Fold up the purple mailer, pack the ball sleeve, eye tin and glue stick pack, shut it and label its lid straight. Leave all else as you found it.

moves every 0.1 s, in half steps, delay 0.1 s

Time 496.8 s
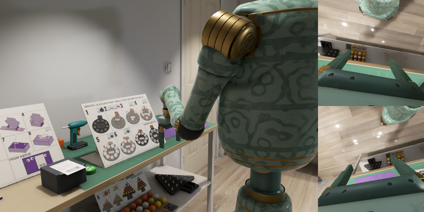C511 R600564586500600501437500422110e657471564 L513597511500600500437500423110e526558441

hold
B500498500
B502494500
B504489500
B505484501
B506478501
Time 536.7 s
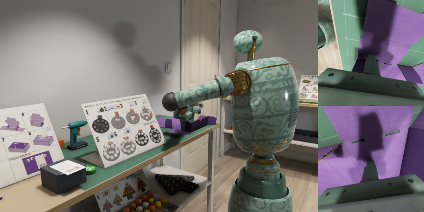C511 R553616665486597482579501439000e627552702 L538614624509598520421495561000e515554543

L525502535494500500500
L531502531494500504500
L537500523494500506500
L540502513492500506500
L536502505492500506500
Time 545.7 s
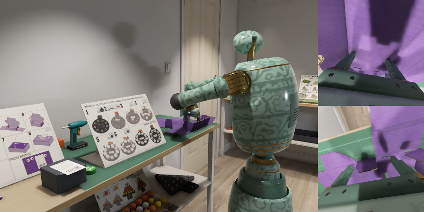C511 R552608690495600493579500438110e625542703 L558616659519595525422500562087e526560577

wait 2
R504500498 L502522500
R510500494 L502526500498500500500
R514500492
R512500494 L502528498
R508496496498500498500
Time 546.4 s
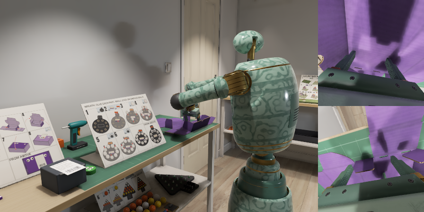C511 R554608688495600493579500438110e627542704 L558616659519595524422500562087e526560577

R508490494496500496500
R512482492494500492500
R514478488492498488500
R518474484488498486500
R522472481488498486494
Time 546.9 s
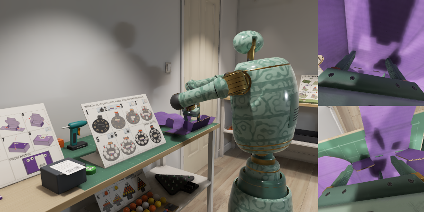C511 R556604687499600490579495438110e627539705 L558616659519595524422500562087e526560577

R527474479490498488500
R529478477492498490489
R531486477492500490500
R531494477494500492493e512486506
R533500475
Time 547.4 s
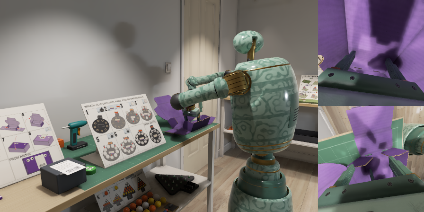C511 R563597681508598483578484440100e629535706 L558616659519595525422500562087e526560577

R535506473496498498494
R533514475498500500500
R529520479500500502493
R516522488504500504500
R504518498508500508490
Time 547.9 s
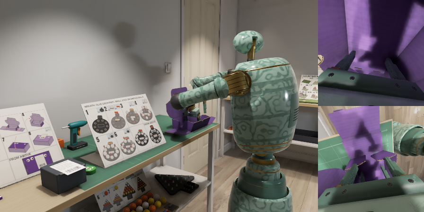C511 R571598675507598483578485440081e634534708 L558616659519595524422500562087e526560577

R498516502504500504500
R496512506498500498489
R496514506
R494514508500500498490
R492516510502500502500
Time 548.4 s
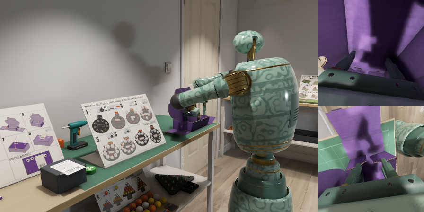C511 R571600675503599486579489439059e635535709 L558616659519595525422500562087e526560577

R494518508504500504491
R492520508508502508500
R494520506510502512500
hold
hold
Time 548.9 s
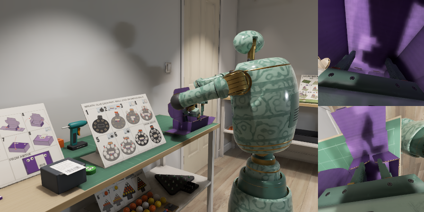C511 R569601676495600493579500438038e637536709 L558616659519595525422500562087e526560577

R500518502500500498500
hold
hold
R500520502500500500500 L502516500
R498520504504500502497 L502502498498500500485
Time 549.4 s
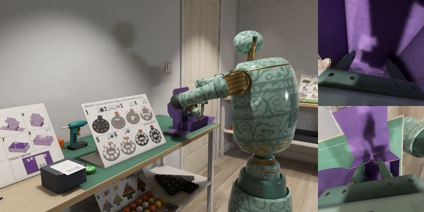C511 R569601676493600494578502438038e637536710 L558616659519595525422500562087e526560577

R500520504506500504500 L498474494
R500518502504502504500 L492440486498500500467
R500518502502502502500 L481416468498500502500
L469412449496500502460
L454424431494500502461
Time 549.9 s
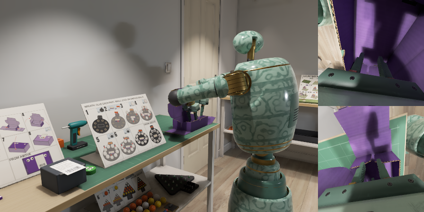C511 R568601677488599498578508438034e639536710 L556605656518595524422499562039e522553574

L442440417494500504500
L438462404492500504500
L436482400492498504500
L436496410492488502500
L436502426492472500500
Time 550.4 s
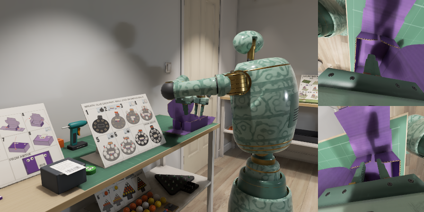C511 R568601677488599498578508438034e639536710 L541591633514597520421499561000e513542553

L437508446494452498500
L439510463496436498500
L439512469496430498500
L439512471496428496500
L441512473498428496500
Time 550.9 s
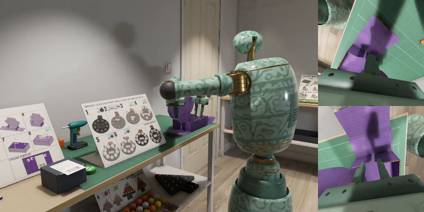C511 R568601677488599498578508438034e639536710 L525592619506598521402502519000e512540536

L443516473498430496500
L449524471498430496500
L457532469498428496500
L465542467496428498500
L471550471498432498500
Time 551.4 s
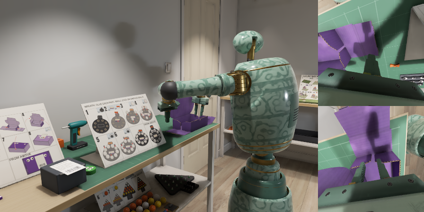C511 R568601677488599498578508438034e639536710 L511598610496598520412506453000e513540527

L480556480498450498500
L488558488500470498500
L496554496500486500500
L500542500
L502524502
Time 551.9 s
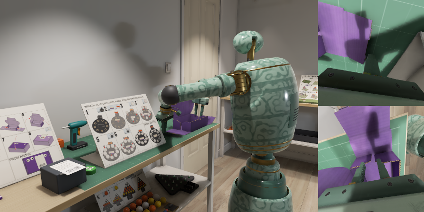C511 R568601677488599498578508438034e639536710 L506612605491598516438507422000e514545526

L500508502500500500500
hold
hold
L508500508502500498500
L516498516
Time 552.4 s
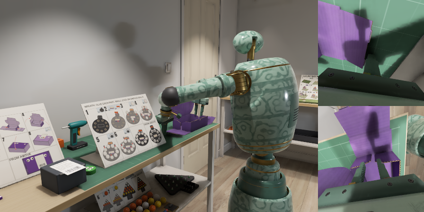C511 R568601677488599498578508437034e639536710 L506615606491598516438507422000e515546526

L516488518504500496500
L519478522508500494500
L521470527510500496500
L523466531510500500500
L525464533508500504500
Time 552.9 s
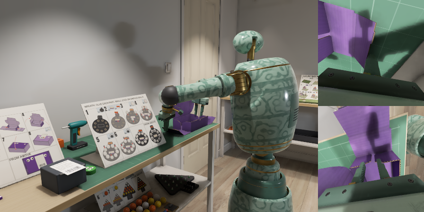C511 R568601677488599498578509437034e639536710 L510609610492597522439513422000e514545526

L525464533508500508510
L521464529510500512509
L519464524508498516508
L517466522508498516500
L515468522508498518519
